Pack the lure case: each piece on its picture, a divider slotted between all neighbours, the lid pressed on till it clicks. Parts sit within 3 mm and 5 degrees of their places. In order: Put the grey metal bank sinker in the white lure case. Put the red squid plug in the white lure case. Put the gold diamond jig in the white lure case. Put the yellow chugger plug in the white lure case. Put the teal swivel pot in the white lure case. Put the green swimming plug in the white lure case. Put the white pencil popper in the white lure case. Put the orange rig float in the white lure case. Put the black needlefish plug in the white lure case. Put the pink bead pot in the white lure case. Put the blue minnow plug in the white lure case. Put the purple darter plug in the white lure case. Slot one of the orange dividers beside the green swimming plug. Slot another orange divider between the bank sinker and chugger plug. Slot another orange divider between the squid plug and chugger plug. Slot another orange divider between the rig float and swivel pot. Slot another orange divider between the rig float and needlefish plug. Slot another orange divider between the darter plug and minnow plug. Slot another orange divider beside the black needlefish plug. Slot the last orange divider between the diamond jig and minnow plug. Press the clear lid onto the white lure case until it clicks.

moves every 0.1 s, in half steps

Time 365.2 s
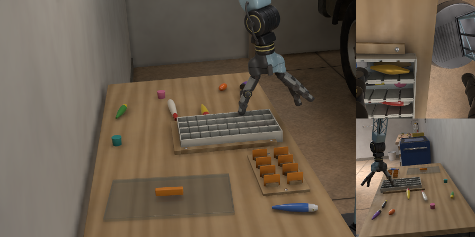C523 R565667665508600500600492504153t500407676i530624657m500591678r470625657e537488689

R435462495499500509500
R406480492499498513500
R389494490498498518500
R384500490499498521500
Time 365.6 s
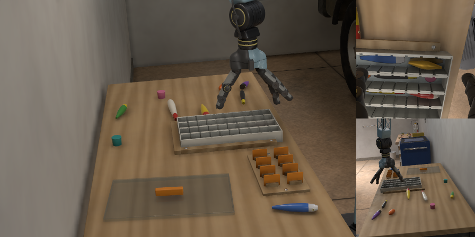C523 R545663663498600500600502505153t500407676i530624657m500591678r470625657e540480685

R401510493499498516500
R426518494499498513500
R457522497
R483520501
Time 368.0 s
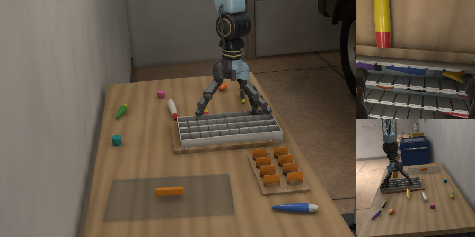C523 R532670665490600499599510506153t500407676i530624657m500591678r470624657e537489690

R498498499
R498492499m500498501
R500482500
R506470499502500501500m500500499
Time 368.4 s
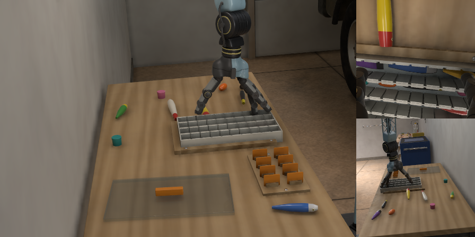C523 R532668665490599499599510506153t500407676i530624657m500590679r470624657e538487689

R526464488510500499500m500501499
R552466476519500495500e498462405
R574480463529502492500m500501500e490484390
R591494459535502489500e482514400
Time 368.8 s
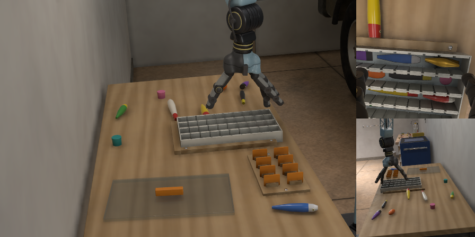C523 R543662660493599513600506506153t500407676i530624657m500591678r470624657e538481675

R586500466534502490500e481528409
R569500472527502491500e485524413
R541502483518502494500e491516434
R519502493e496506465
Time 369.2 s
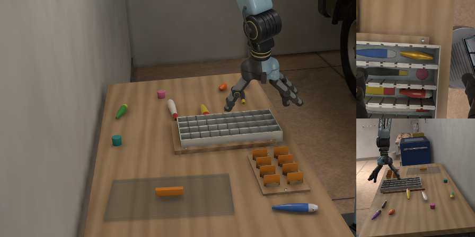C523 R555662655498596529600501506153t500407676i530624657m500591678r470624657e535485660

hold
hold
R511500505495502497500
R525502513487504494500
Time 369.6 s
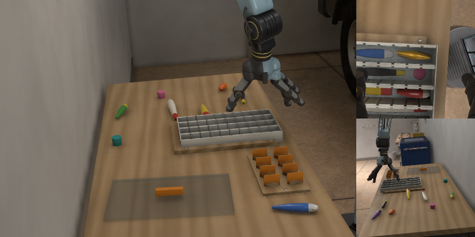C523 R557663656500596527600499505153t500407676i530624657m500591678r470624657e535485660

R539502524480506495500e504498578
R547502531476508493500e507502603
R550502529475508491500e513506628
R550510529475508491500e516522642
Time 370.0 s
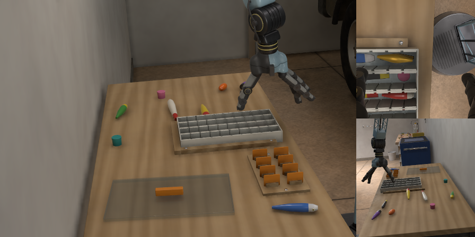C523 R566663661505599511600494500153t500407676i530624657m500591678r470624657e536486679

R550518529475508494500e521536645
R539522521480506495500e520540620
R521522511488504497500e512534573
R507518504e503524530
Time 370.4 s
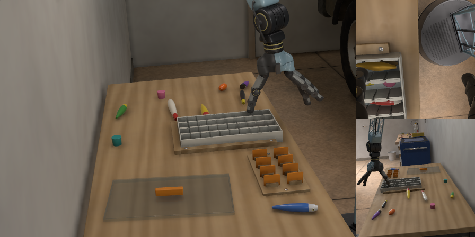C523 R573668665509600500600491497153t500407676i530624657m500591678r470624657e539493702

Re499512509
hold
hold
hold
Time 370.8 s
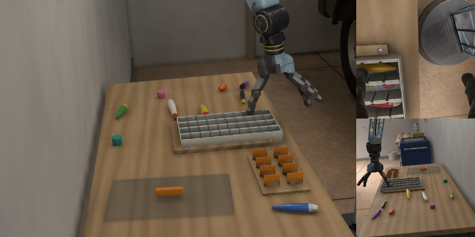C523 R573668665509600500600491497153t500407676i530624657m500591678r470624657e539494703

R500510500
R500518500
R500518500
R500512500
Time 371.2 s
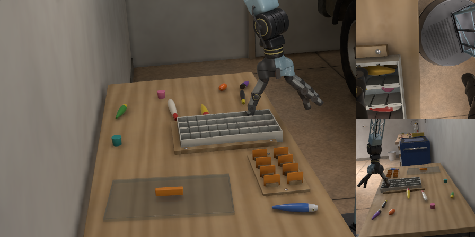C523 R573671665509600500600491497153t500407676i530624657m500591678r470624657e539497704

hold
hold
hold
R500500507501490498500t500502501
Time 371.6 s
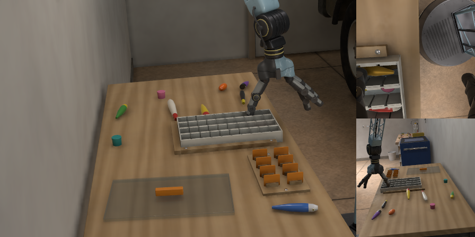C523 R573672665508600500600492497153t500406675i530624657m500591678r470624657e539498705

R502500513501480498500
R501500517499476497500
R502502515498478499500t500502501
R503502511
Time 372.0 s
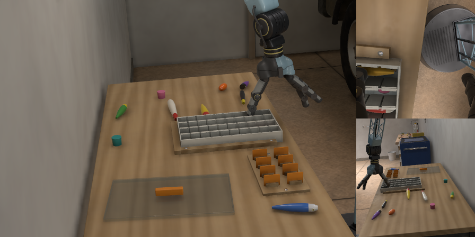C523 R573672668508600501599492513153t500406675i530624657m500591678r470624657e538496702

R502500504501496498500t500503502
R500496500
R500490500501500498500
R500482500t500503501
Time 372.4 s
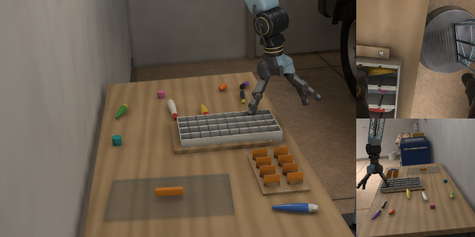C523 R573670669508600501599492514153t500408677i530624657m500591678r470624657e538495701

R497474498503500499500
R483466485508502502500t500499499
R467464470516504508500
R446474455526506511500t500498499e482472384
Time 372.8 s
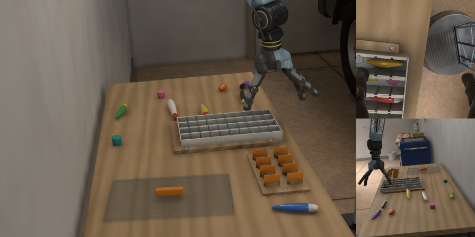C523 R569663665505600509599494511153t500408676i530624657m500591678r470625657e538487691

R431490444534508514500e476498387
R438498448533508511500e478514395
R453500462525506509500e486506393
R473500479516502505500e493498416
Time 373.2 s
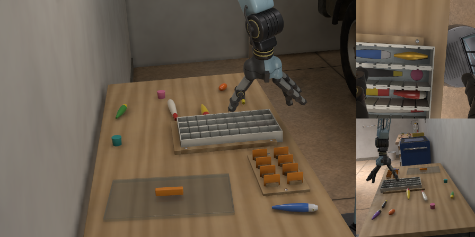C523 R557663656499596528600500506153t500408676i530624657m500591678r470624657e534487669

R489500491e498498457
R498500499502500501500e499500490
hold
hold
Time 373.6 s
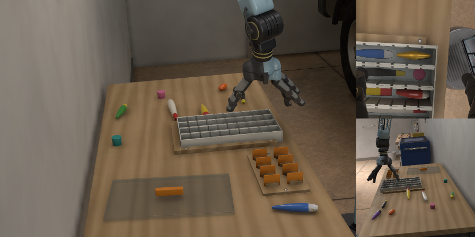C523 R556663656498596529600500506153t500408676i530624657m500591678r470624657e534487663

R488496509497512501500t500501500m500499500
R475492522494526499500t500504500m500496500
R456488541491546499500t500505500m500495500
R441486553488560497500t500504500m500495500e524468583
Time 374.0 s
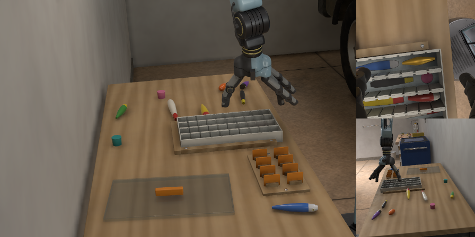C523 R550661661505597525598499482150t500412676i530624657m500586678r470624657e536483670

R434486558487568499500m500497501e527474601
R435492561485568502500t500508503i500496504m500486504r500497502e527488613
R436494559486568503500t500501500i500501500m500499500r500500499e529500621
R433498562487570506500t500505502i500498502m500491502r500499500e535508630
